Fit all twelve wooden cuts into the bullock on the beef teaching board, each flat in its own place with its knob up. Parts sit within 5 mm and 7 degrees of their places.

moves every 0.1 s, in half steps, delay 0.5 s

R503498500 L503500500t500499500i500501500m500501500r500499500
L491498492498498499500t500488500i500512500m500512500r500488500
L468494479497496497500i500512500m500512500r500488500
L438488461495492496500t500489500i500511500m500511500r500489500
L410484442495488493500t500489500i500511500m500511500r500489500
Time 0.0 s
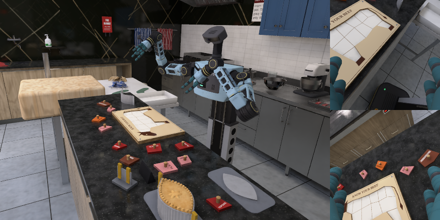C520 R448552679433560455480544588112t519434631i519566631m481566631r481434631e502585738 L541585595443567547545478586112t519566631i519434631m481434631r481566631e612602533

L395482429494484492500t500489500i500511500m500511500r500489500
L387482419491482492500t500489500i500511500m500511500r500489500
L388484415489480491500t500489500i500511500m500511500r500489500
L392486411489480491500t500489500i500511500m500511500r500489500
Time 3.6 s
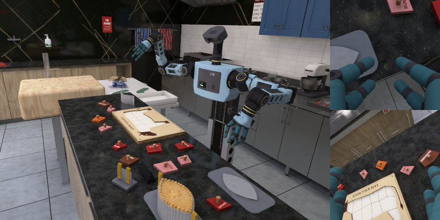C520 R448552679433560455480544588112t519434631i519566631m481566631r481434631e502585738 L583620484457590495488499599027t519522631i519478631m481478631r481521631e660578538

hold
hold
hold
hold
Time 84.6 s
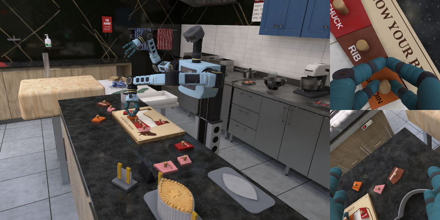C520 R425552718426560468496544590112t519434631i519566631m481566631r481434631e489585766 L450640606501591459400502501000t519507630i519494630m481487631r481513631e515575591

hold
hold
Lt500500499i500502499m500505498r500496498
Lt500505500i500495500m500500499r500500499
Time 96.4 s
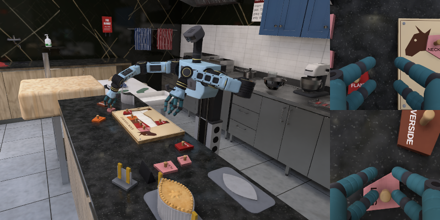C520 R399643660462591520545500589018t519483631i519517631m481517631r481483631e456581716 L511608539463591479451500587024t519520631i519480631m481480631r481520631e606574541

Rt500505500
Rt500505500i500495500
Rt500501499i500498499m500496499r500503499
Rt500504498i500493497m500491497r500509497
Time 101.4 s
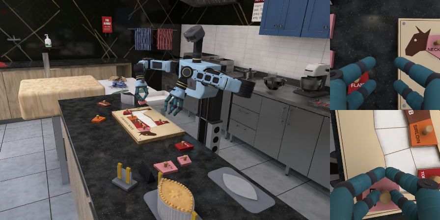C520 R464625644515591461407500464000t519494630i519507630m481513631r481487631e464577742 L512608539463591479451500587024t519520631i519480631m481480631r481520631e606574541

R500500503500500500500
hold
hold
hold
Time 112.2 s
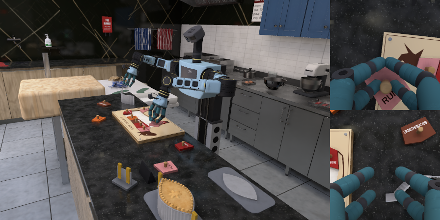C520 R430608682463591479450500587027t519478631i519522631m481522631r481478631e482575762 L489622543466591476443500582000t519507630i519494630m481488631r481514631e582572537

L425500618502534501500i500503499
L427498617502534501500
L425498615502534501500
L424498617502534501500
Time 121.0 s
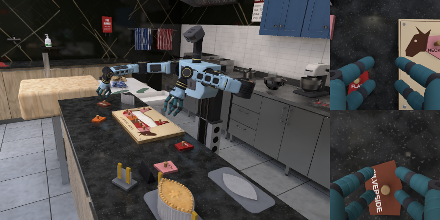C520 R380634690470591530571500570027t519478631i519522631m481522631r481478631e457582721 L511608538463590479451500587027t519521632i519478632m481478631r481522631e606574541

R502550504t500504499i500494499m500494499r500506499
R502544504t500505500i500495500m500496500r500505500
R502530501t500505500i500495500m500496500r500505500
R503518503t500504500i500496500m500496500r500504500
R502508501t500505500i500496500r500504500
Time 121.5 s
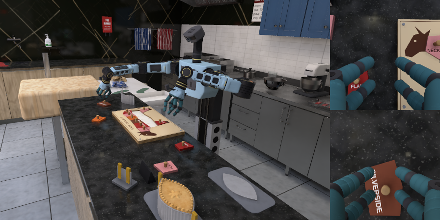C520 R380636690470591530571500570027t519478631i519522631m481522631r481478631e457583721 L511608539463590479451500587027t519521632i519478632m481478631r481522631e606574541

Rt500504500i500495500m500496500r500504500
R502500501500502500500t500504500i500496500m500496500r500504500
Rt500504500i500496500r500502500
Rt500504500i500495500m500501500r500499500
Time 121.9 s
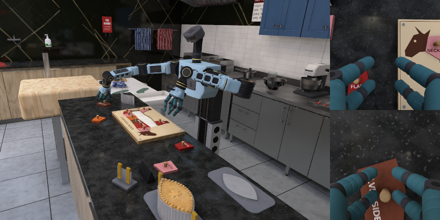C520 R380643690471591530571500570017t519483631i519516631m481518631r481483631e457585720 L511608539463590479451500587027t519521632i519478632m481478631r481522631e606574541

Rt500504500
Rt500504500i500495500
Rt500504500i500496500
Rt500502499i500496498m500494498r500506498
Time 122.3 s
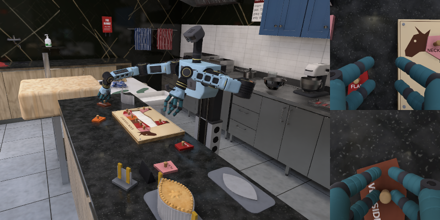C520 R380644690471591530572500570007t519488631i519512631m481514631r481487631e457586720 L511608539463590479451500587027t519521632i519478632m481478631r481522631e606574541

Rt500503500i500497500m500496500r500505500
Rm500501500r500502500
Rt500504499i500495498m500497499r500504499
R503486503t500503498i500494497m500496498r500504498
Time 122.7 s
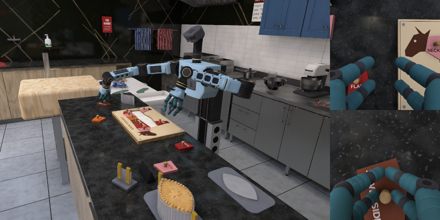C520 R380644690471591531572500569000t519493631i519507631m481515631r481486631e457586720 L511608539463590479451500587027t519521632i519478632m481478631r481522631e606574541

R503462503500498500500t500505498i500492497m500494498r500506498
R504434498500490500500
R508416494500474500500r500505498
R518412486500462500500i500493497
R527422478500454500500t500504498
R536438471498452499500i500494497
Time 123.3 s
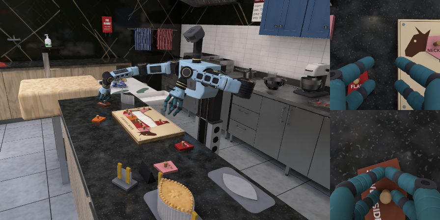C520 R380643690471591531572500569000t519494631i519506631m481515631r481488631e457586720 L511608539463590479451500587027t519521632i519478632m481478631r481522631e606574541

R542456468498450499500
R547472464498450499500t500503498e509486535
R549484463500450500500
R550490461500452500500
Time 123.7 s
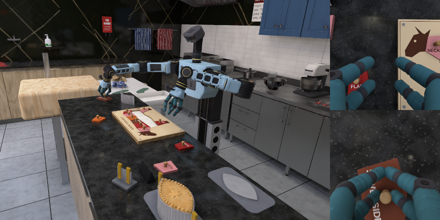C520 R381630689466590526561500579000t519494632i519506632m481514631r481488631e458581724 L511608539463590479451500587027t519521632i519478632m481478631r481522631e606574541

R550496461500452497500i500495497
R550498461500452497500
R550500461500450497500
R550500461498450499500t500503499i500495498
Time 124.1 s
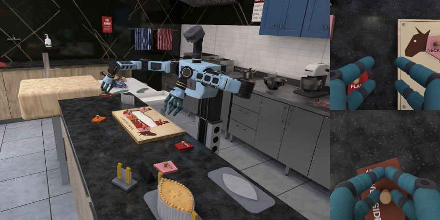C520 R387623683461590516539500592000t519494631i519506632m481514631r481488631e460579732 L511608539463590479451500587027t519521632i519478632m481478631r481522631e606574541

R553500461498450499500
R553498461498452499500t500502499
R553498461498452499500i500495498
R553498461498452499500
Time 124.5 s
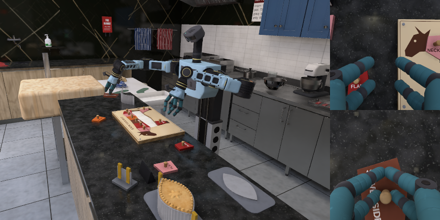C520 R396622675458591504508500600000t519494631i519506631m481514631r481488631e462578737 L511608539463590479451500587027t519521632i519478632m481478631r481522631e606574541

R551500463500450500500
R553500464500450500500i500496498
R553500464500450500500
R554498463498452499500
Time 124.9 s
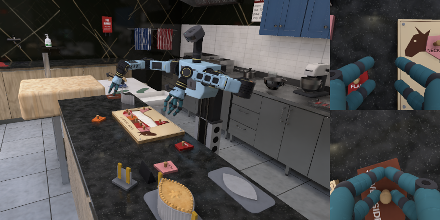C520 R404622668459591491479500598000t519494631i519506631m481514631r481488631e464578740 L511608539463590479451500587027t519521632i519478632m481478631r481522631e606574541

R554498463498452499500
R554498463498452499500
R553498464498452499500
R553498464498452499500
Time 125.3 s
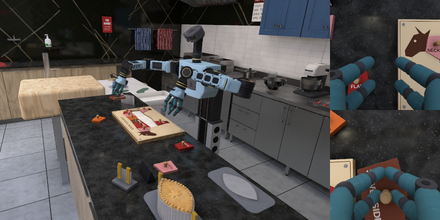C520 R413622661463591480452499588000t519494631i519506631m481514631r481488631e465579742 L511608539463590479451500587027t519521632i519478632m481478631r481522631e606574541

R553498464500450500500
R554498465500450500500e494496489
R556498464500450500500t500502499
R556498464500452497500
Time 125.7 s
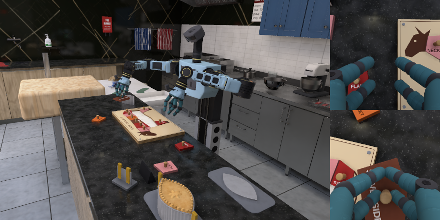C520 R422622654470591470429500571000t519494631i519506631m481514631r481488631e465579742 L511608539463590479451500587027t519521632i519478632m481478631r481522631e606574541

R554498465500452497500
R554500465498452499500
R554500465500450500500
R556502467500450500500 L503500503
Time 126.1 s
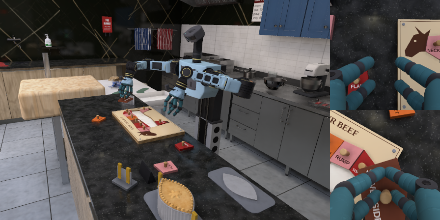C520 R431622648480591463412499547000t519494631i519506631m481514631r481488631e464579741 L511608539463590479451500587027t519521632i519478632m481478631r481522631e606574541

R555506468500452500500t500502499
R555514468498452499500
R552522468498452499500
R547534474498454499500i500497498
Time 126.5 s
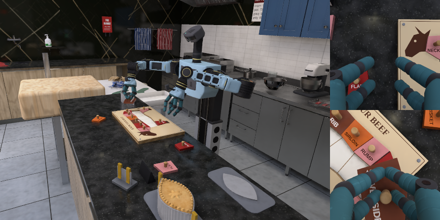C520 R439622642490591459403500524000t519493631i519506631m481514631r481488631e463579738 L511608538463590479451500587027t519521632i519478632m481478631r481522631e606574541

R536548481500458500500
R525554490500470500500
R514552496500482500500
R506540500
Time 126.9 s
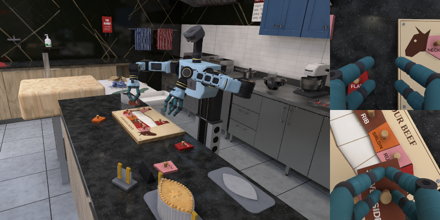C520 R449623635503591458400500492000t519493631i519506631m481514631r481488631e461581734 L511608539463590479451500587027t519521632i519478632m481478631r481522631e606574541

hold
R500508503
L502498501
hold
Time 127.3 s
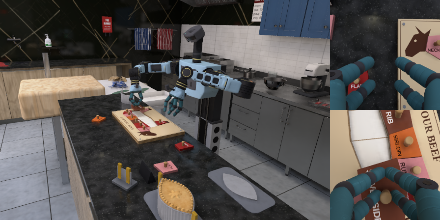C520 R455631631513591460405500470000t519494631i519507630m481514631r481488631e459584729 L511608538463590479451500587027t519521632i519478632m481478631r481522631e606574541

hold
R502506504503500497500
R502514504504500495500e496498489
R502514504504498495500
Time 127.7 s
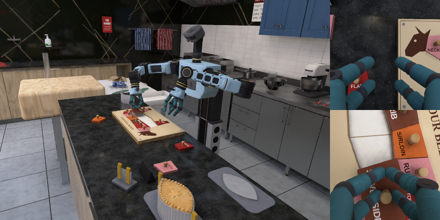C520 R456635631514591460405500468000t519494631i519507630m481514631r481488631e460586729 L511608539463590479451500587027t519521632i519478632m481478631r481522631e606574541

R502506501
hold
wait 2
R502500501502502501500
R502502501503502503500
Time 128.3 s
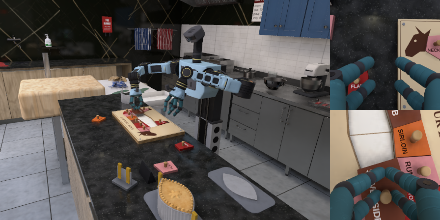C520 R456637632516591462405503468000t519494631i519507630m481514631r481488631e459586728 L511608538463590479451500587027t519521632i519478632m481478631r481522631e606574541

R503506503
R503510503
R503512503
R502512501
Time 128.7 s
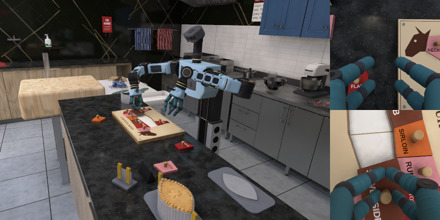C520 R456638631516591462406503467000t519494631i519507630m481514631r481488631e459586728 L511608538463590479451500587027t519521632i519478632m481478631r481522631e606574541

R502512504
R502510504
hold
hold
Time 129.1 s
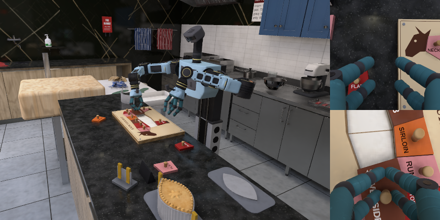C520 R456639631515592464405503468000t519494631i519507630m481514631r481488631e459586728 L511608538463590479451500587027t519521632i519478632m481478631r481522631e606574541

hold
R502500501
Rt500497500i500501500m500497499r500502499
Rt500489501i500510501m500502500r500496500
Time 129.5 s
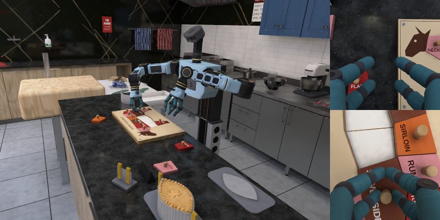C520 R456641632515592464405503468000t519494631i519507630m481514631r481488631e459587728 L511608538463590479451500587027t519521632i519478632m481478631r481522631e606574541

Rt500484501i500516501m500505501r500493500
Rm500506500r500493500
Rt500494500i500508500
hold
Rm500501500
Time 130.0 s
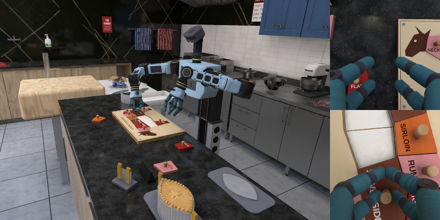C520 R456641632515592464405502468000t519493631i519507630m481514631r481488631e459587728 L511608538463590479451500587027t519521632i519478632m481478631r481522631e606574541

Rt500501500i500499500
hold
hold
R503474503t500499500i500501500m500501500r500498500
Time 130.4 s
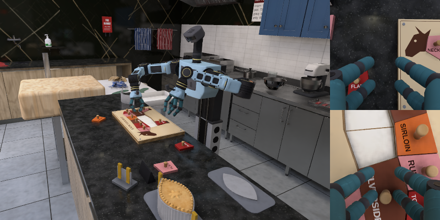C520 R456641632515592464405503468027t519478632i519521631m481519631r481481631e459587728 L511608538463590479451500587027t519521632i519478632m481478631r481522631e606574541

R499448502499502502500t500499500i500501500
R480428493497514500500r500499500
R456428483494528500500m500501500
R430442470493540499500
R411460465493544499500
R401476461492546501500
R398488458492548501500
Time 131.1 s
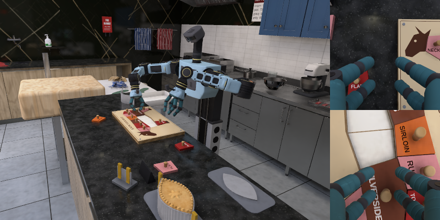C520 R456638632515592463405502468027t519478631i519522631m481521631r481479631e459586728 L511608538463590479451500587027t519521632i519478632m481478631r481522631e606574541

R398494458490548502500
R398496458490548505500
R398496458490548505500e494492447
R400498460492550506500
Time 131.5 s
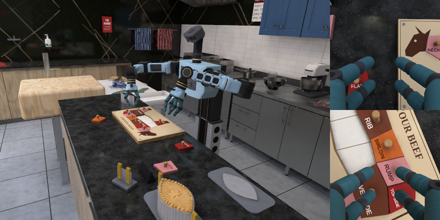C520 R448628628509591459401502484028t519478631i519522631m481522631r481478631e458583725 L511608538463590479451500587027t519521632i519478632m481478631r481522631e606574541

R398500461492550506500
R398504461492548506500
R400508460493548508500
R403514462493548508500
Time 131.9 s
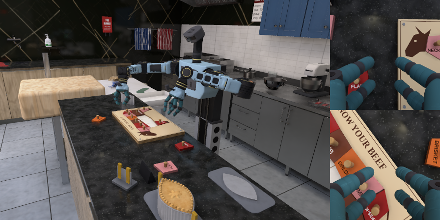C520 R428626620496589454401502514028t519478631i519522631m481522631r481478631e457583718 L511608538463590479451500587027t519521632i519478632m481478631r481522631e606574541

R413522466494544510500
R429530472495540509500
R452534482496532507500
R473532492498522506500
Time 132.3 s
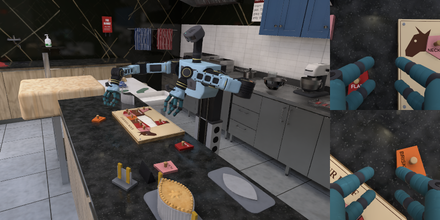C520 R410626613481586454409502541028t519478631i519522631m481522631r481478631e456582707 L511608538463590479451500587027t519521632i519478632m481478631r481522631e606574541

R489524501498514506500
R497512503
hold
hold
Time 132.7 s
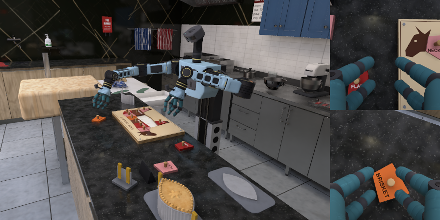C520 R395628608468585457420501561028t519478631i519522631m481522631r481478631e457582693 L511608538463590479451500587027t519521632i519478632m481478631r481522631e606574541

hold
hold
hold
R502500504
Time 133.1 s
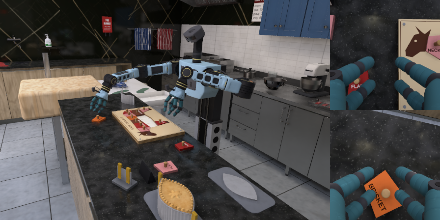C520 R390633606461583460429500570028t519478631i519522631m481522631r481478631e459584689 L511608538463590479451500587027t519521632i519478632m481478631r481522631e606574541

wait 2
R500522506
R500542506501500498500t500502500i500499500m500499500r500501500
R502552504t500505498i500493498m500494498r500506498
R502544504t500506500i500495500m500496500r500505500
R503530503t500505500i500495500m500496500r500504500
R505518504t500504501i500497501m500497501r500503501
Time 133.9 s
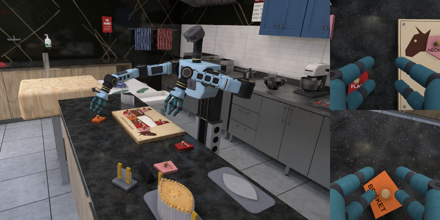C520 R390634606460583460429500571028t519478631i519522631m481522631r481478631e459584689 L511608538463590479451500587027t519521632i519478632m481478631r481522631e606574541

Rt500505500i500496500m500497500r500504500
Rt500505500i500495500m500496500r500504500
Rt500506500i500495500m500496500r500505500
Rt500505500i500495500m500496500r500505500
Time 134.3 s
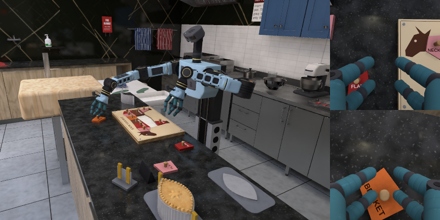C520 R390641606461583461429500571020t519482630i519518630m481518630r481482630e460587687 L511608538463590479451500587027t519521632i519478632m481478631r481522631e606574541

Rt500505500i500495500m500501500r500499500
Rt500505500i500495500r500499500
Ri500495500
Rt500502499i500498499m500496499r500505499
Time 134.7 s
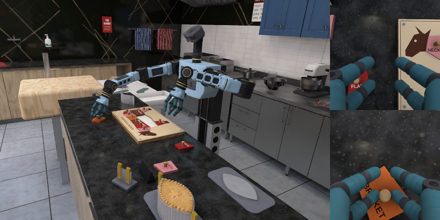C520 R390644606461583461429500571010t519488631i519514631m481515631r481486631e460588687 L511608538463590479451500587027t519521632i519478632m481478631r481522631e606574541

Rt500504498i500495498m500493499r500508498
Ri500494497m500493498r500508498
hold
Ri500495498m500494498
